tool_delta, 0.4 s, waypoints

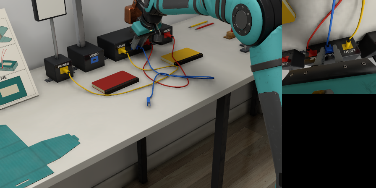R -33 548 1402, -36 84 41, -76 -1 -65, 27. Camera 600, -2 48 88, 100 3 0

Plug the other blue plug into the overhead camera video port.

R533529411490500481500
